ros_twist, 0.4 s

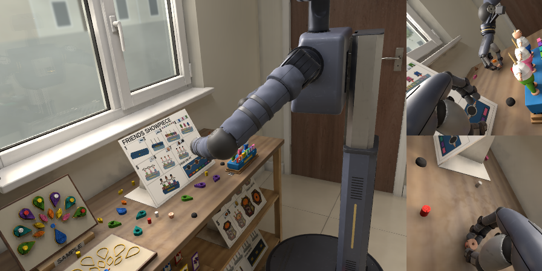R 521 -199 757, 0 0 -100, 72 69 0, 12, tips 16 35 123, 23 62 125, 6 62 125, -10 40 63, -21 40 56. L 493 80 825, 18 -43 -88, -33 82 -47, 37, tips 14 -21 125, 24 -73 126, 6 -73 125, -10 -40 66, -22 -39 59. Base. Camera -158 1245 1443, 47 -81 -36, -88 -46 -10

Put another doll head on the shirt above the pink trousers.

right_twist: {linear: {x: 0.000, y: -0.001, z: 0.047}, angular: {x: 0.00, y: 0.00, z: 0.00}}
right_gripper: {position: 0.000}
right_thumb: {thumb_x: 0.000, thumb_y: 0.000, thumb_z: 0.000}
right_index: {index_x: 0.000, index_y: 0.000, index_z: 0.000}
right_middle: {middle_x: 0.000, middle_y: 0.000, middle_z: 0.000}
right_ring: {ring_x: 0.000, ring_y: 0.000, ring_z: -0.007}
right_little: {little_x: -0.001, little_y: -0.001, little_z: -0.004}
left_twist: {linear: {x: 0.000, y: 0.000, z: 0.000}, angular: {x: 0.00, y: 0.00, z: 0.00}}
left_gripper: {position: 0.037}
left_thumb: {thumb_x: 0.000, thumb_y: 0.000, thumb_z: 0.000}
left_index: {index_x: 0.000, index_y: 0.000, index_z: 0.000}
left_middle: {middle_x: 0.000, middle_y: 0.000, middle_z: 0.000}
left_ring: {ring_x: 0.000, ring_y: 0.000, ring_z: 0.000}
left_little: {little_x: 0.000, little_y: 0.000, little_z: 0.000}
cmd_vel: {linear: {x: 0.000, y: 0.000}, angular: {z: 0.000}}
